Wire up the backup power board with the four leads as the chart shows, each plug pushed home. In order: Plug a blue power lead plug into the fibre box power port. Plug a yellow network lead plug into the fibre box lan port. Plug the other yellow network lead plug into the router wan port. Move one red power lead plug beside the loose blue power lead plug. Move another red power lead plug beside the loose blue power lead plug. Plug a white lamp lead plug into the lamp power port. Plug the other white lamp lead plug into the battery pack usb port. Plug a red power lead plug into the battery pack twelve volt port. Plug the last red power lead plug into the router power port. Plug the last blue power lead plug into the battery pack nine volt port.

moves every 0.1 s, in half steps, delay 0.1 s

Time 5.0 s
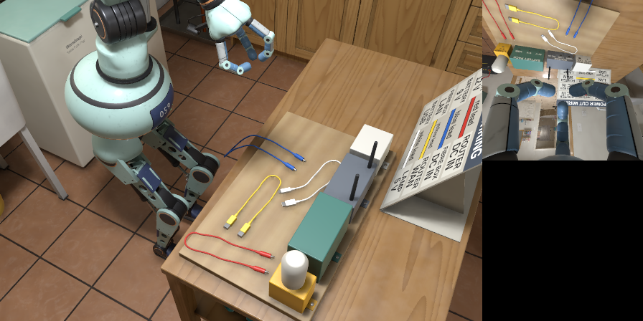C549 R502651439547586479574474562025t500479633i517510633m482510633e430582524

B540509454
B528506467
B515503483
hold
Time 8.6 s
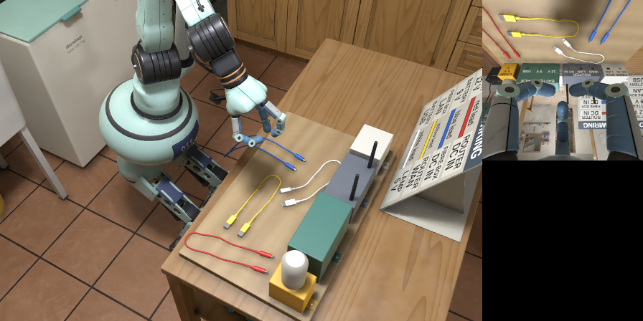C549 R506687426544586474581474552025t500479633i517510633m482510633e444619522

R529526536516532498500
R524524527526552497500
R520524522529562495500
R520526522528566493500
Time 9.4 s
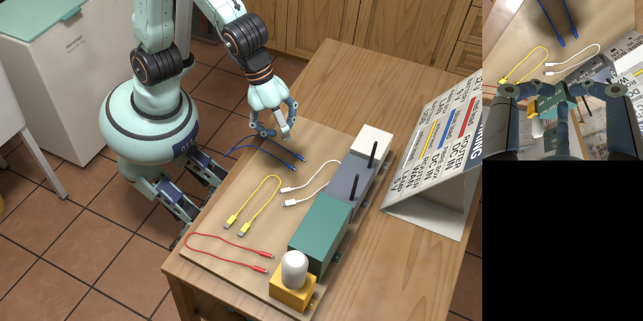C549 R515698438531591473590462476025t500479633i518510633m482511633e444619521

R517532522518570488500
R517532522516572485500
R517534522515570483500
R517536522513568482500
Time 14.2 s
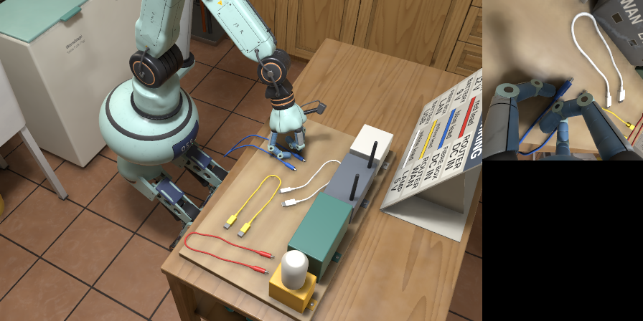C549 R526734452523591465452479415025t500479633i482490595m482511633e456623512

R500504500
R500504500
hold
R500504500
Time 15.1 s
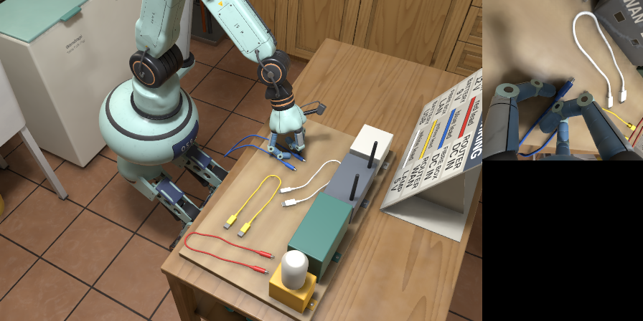C549 R526735452523591465452479415025t500479633i482490595m482511633e456623512

hold
hold
hold
R500498500
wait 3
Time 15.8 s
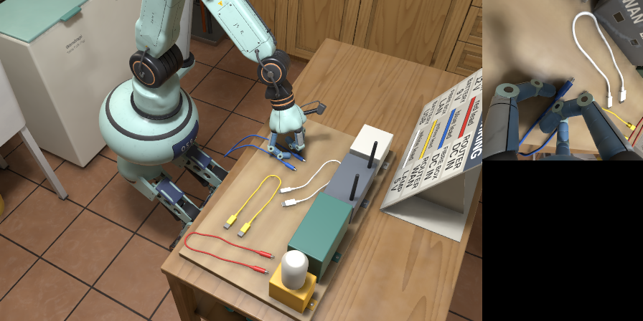C549 R526735452523591465452479415025t500479633i482490595m482511633e456623512

Rt500504505m504497501
hold
Rt500505504m504497501
Rt500506503m504497501
R499504498t500506503m505497501
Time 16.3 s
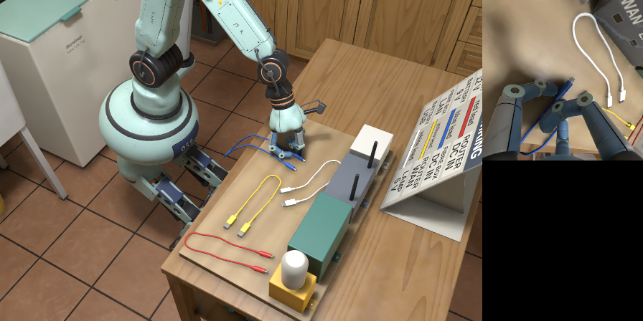C549 R527734453524591465452479415019t500484637i482490595m486508634e456623512

Rt500507501m505497500
Rt500510498m506497499
Rt500513494m506497498
Rt500513492m506496497
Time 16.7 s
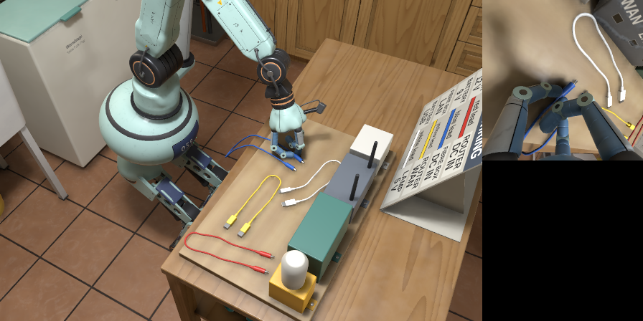C549 R526734453524591465452479415012t500491639i482490595m489507636e455623512

Rt500513492
Rt500513492
Rt500513492
Rt500513491
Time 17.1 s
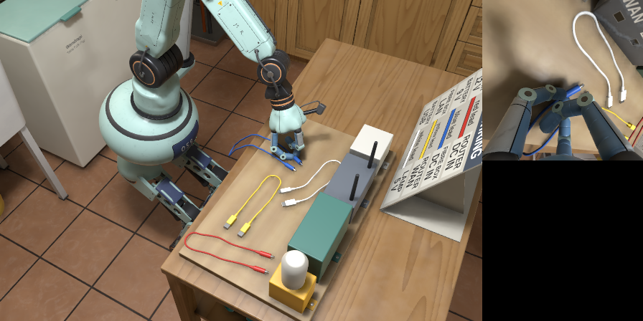C549 R526735452523591465452479415008t500499636i482490595m490511637e456623512

Rt500513491
R501486502
R505466503
R516448513500494503500
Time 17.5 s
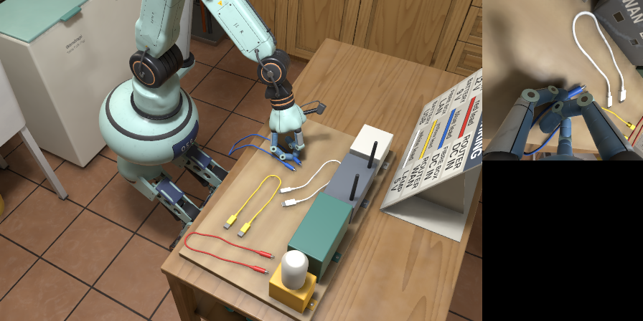C549 R526734453523591465452479415009t500501637i482490595m490513637e455622512

R530440525501482507500
R549444535502472509500
R561460541506466511500
R568482543506462511500
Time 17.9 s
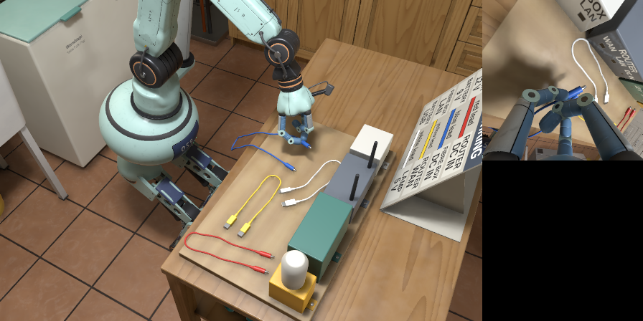C549 R533722458524592468464477410010t500502637i482490595m490513637e452621515

R573500544507460509500
R573520534508460507500
R569538522508460504500
R554544510507470502500
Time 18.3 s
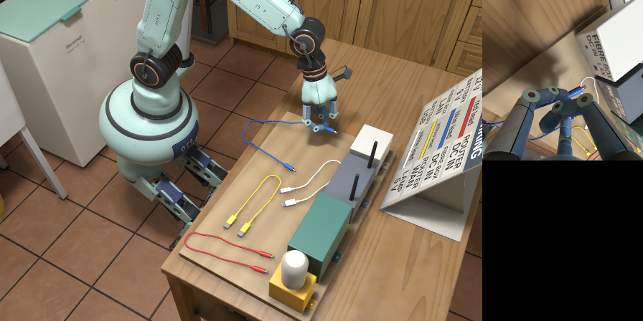C549 R548721467524595479493480402010t500502637i482490595m490513637e461625512

R533538499
R515522496
R504508499500500497500
hold
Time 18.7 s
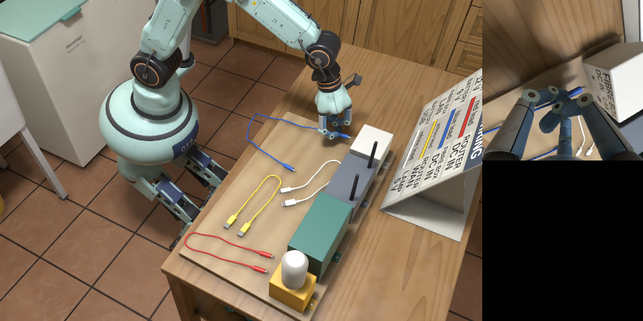C549 R557729468525596485507483402010t500502637i482490595m490513637e470629508

R499500498
hold
R509498498502500503500
R523496497506500508500
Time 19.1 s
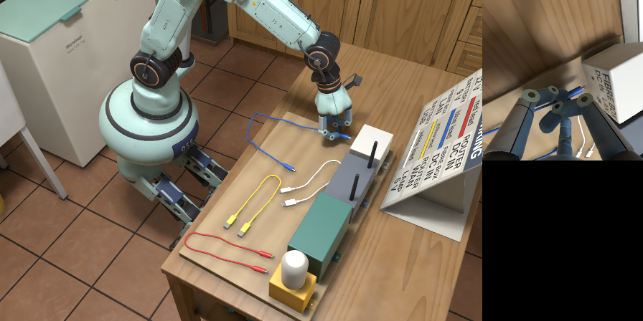C549 R557729468526595486506483402010t500502637i482490595m490513637e470629508

R525498496506500508500
R515500496504500505500
R506500498
hold
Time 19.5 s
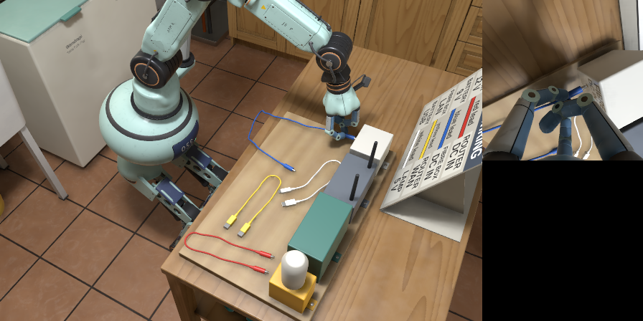C549 R560729467521597489507487401010t500502637i482490595m490513637e474632506

hold
R499502498
hold
R500502497
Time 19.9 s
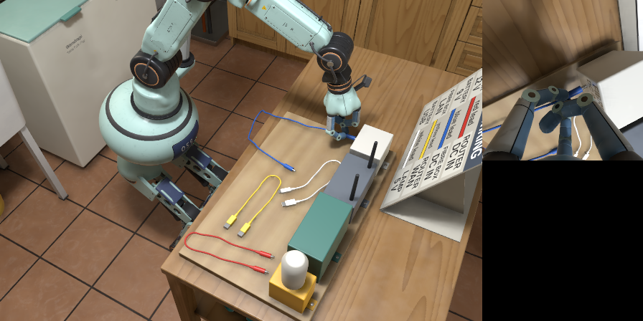C549 R561729467521597489507487401010t500502637i482490595m490513637e475632506

hold
R500504497
hold
R499504498
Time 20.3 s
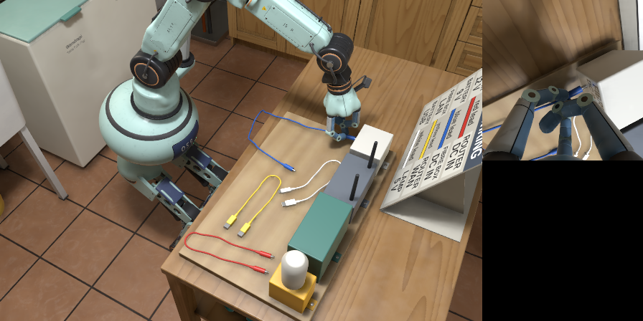C549 R561729466522597489507487401010t500502637i482490595m490513637e475632506

hold
R500502497
R500504497
hold
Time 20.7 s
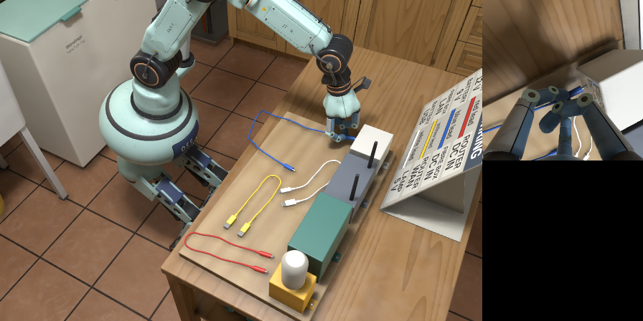C549 R560730466522597489507487401010t500502637i482490595m490513637e475632506

hold
R503496500
hold
R503496500
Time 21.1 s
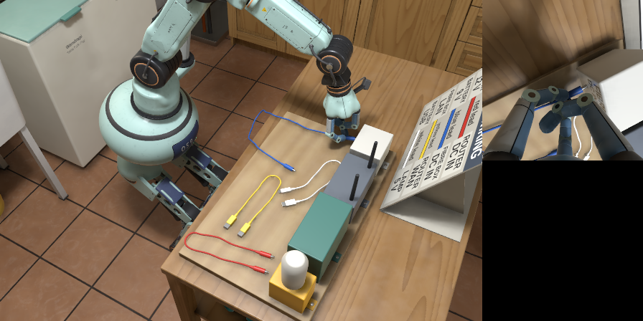C549 R561730466521597489507487401010t500502637i482490595m490513637e475633506

R504498499
hold
hold
hold
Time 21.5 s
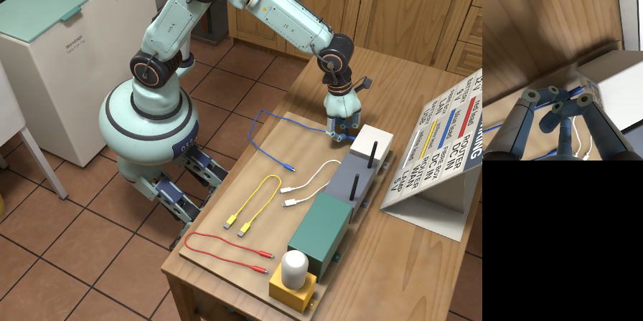C549 R561730466521597489507487401010t500502637i482490595m490513637e475633506

hold
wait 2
R502496499496500495500
R501492502491500489500
R503492500490498485500
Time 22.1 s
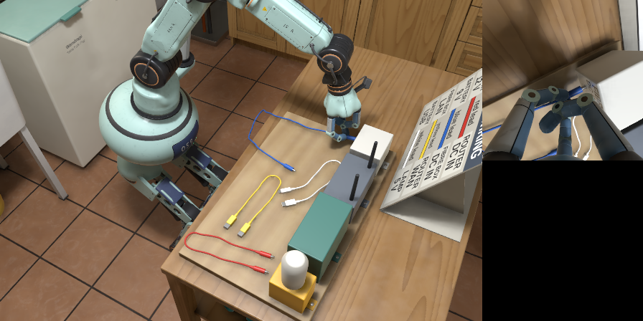C549 R561730466523597488507486401010t500502637i482490595m490513637e475632506

R504494499492496483500
R505498496493494488500
R506498495495494494500
R509498493499494498500
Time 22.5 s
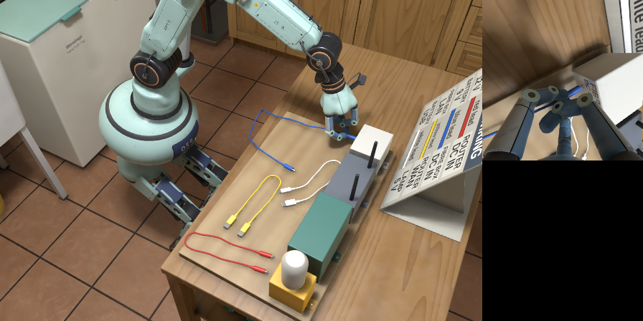C549 R561729466533593483508479402010t500502637i482490595m489512638e471629508

R509498493500494500500
R509498493
R512498493t500510492
R514498492
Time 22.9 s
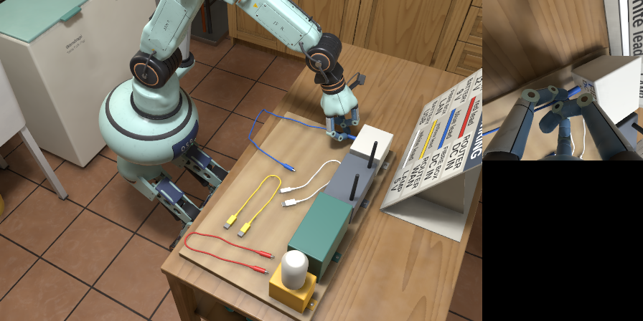C549 R562728466533593484511479403009t500501637i482490595m488512638e471630507

R514498492t500511491
R513498490m508493495
hold
hold
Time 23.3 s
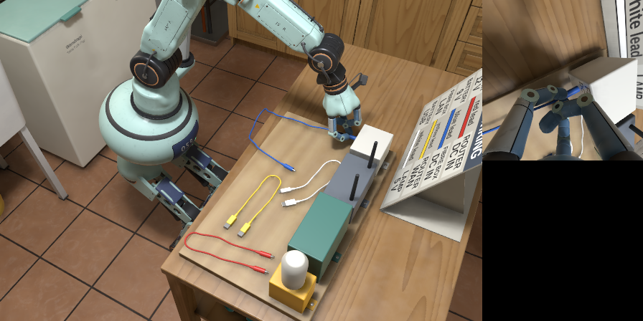C549 R563728465533593484511479403009t500500638i482490595m487510638e472630507

Rt500508493m505495496
Rt500494500m496503499
Rt500493501m493502501
Rt500493501m489503504
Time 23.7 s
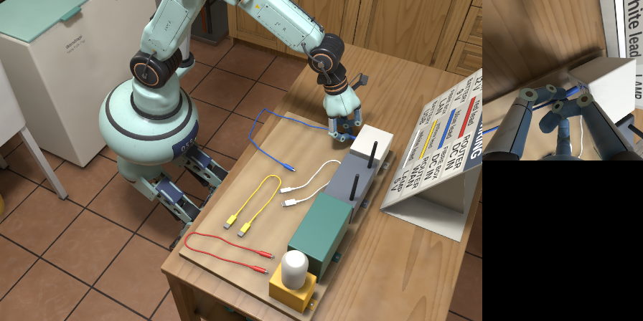C549 R564728465534593484511479403011t500497638i482490595m486511637e472630507

Rt500493501m493502504
Rt500493501m500499502
Rt500493500m504497501
Rt500493500m504497501
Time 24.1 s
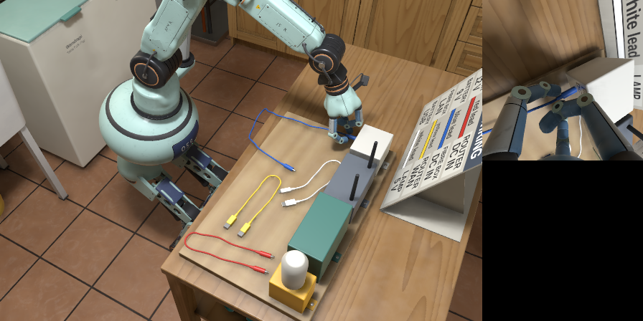C549 R564728464534593484511479403022t500486639i482490595m480512641e472630507

Rt500493500m504498501
Rt500493500m502499502
Rt500494500
Rm500500502
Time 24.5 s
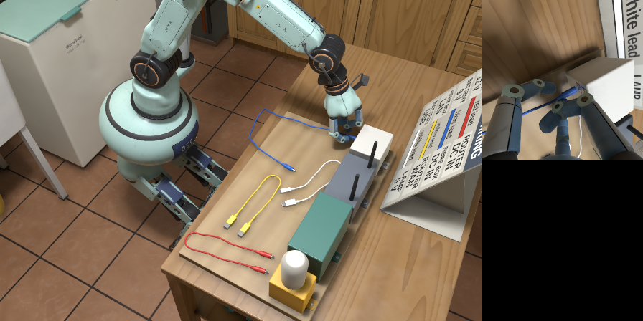C549 R564728464534593484511479403025t500479639i482490595m483510643e472630507

Rt500498499m500500502
R497498502t500510493i509505519m506496490
R474490516t500503493i530517533m500500487
R447478524500502500500i530517531m498501488
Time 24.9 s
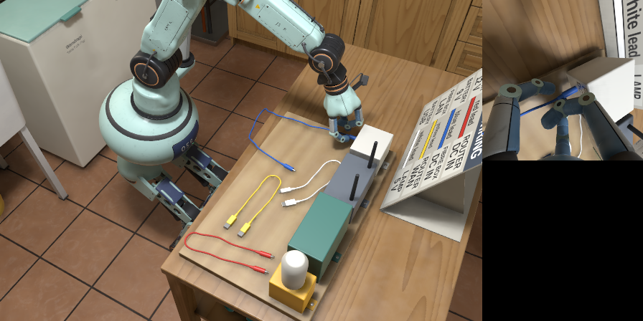C549 R563728465534593484511479403018t500481635i486492605m485509640e472630507

R425464511504516502500t500497499i523513519
R414458489507536505500i514508509m497501499
R417464464509554508500m499501501
R427476443510564510500m500500501
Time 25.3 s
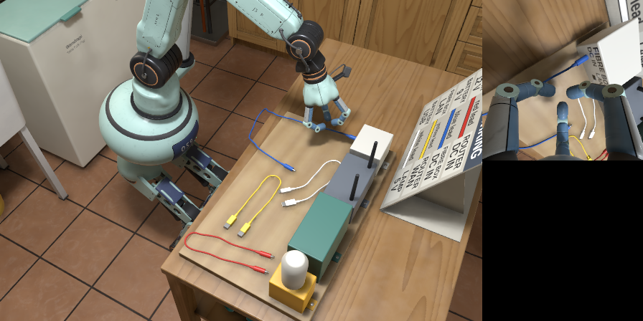C549 R545719464528594480489483402024t500479633i516509632m482510632e457623513

R433484428507570509500
R437490425505572509500i501501500
R439494423503572508500
R439498420501572507500
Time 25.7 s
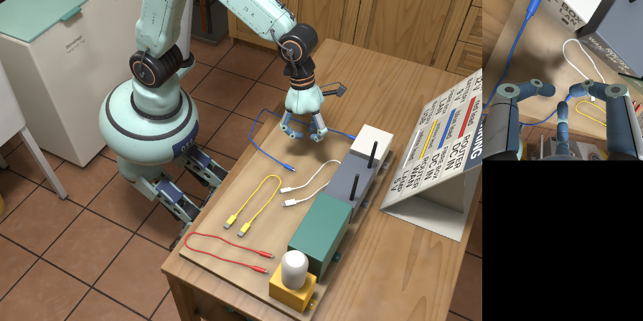C549 R532717451513596476447486417025t500479633i517510633m482510632e457623511

R442500421498572507500
R444502420495574507500
R445506421495572507500
R445510421492572506500
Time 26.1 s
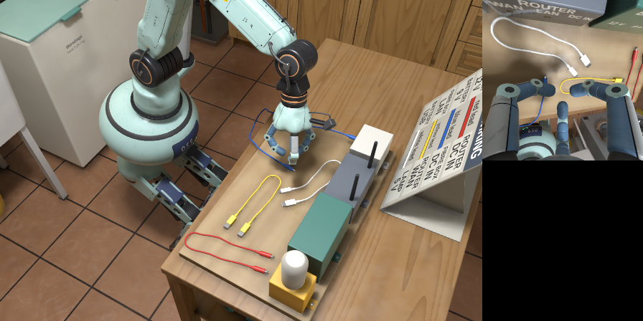C549 R517717432493596473410482461025t500479633i518510632m482510632e462626504

R445512421489572506500
R446512423487570506500
R446516423484570505500
R446522423482568507500
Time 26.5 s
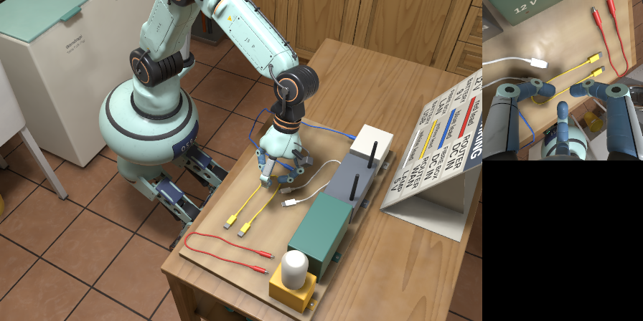C549 R506719417477594474403479508025t500479633i518510632m482510632e466630497

R447530424484556505500
R447538424487542506500
R459540446492522503500
R476536470
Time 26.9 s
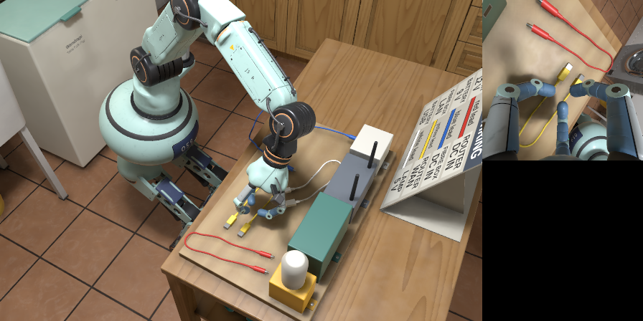C549 R494726401464590476414478545025t500479633i518510632m482510632e470639485

R490522487
hold
R500502500500500500500
R500500500
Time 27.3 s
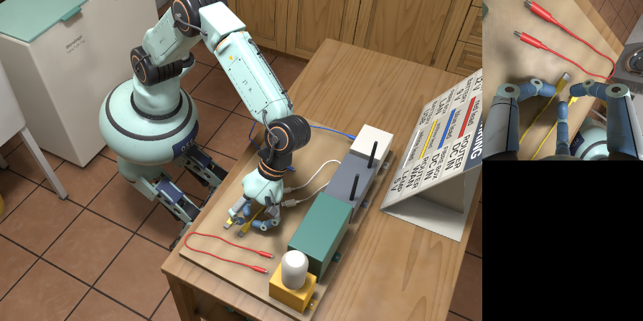C549 R492730399464590476414478546025t500479633i518510632m482510632e470641482

Ri496497501
hold
Ri492495495
Ri492496494
Ri492496494
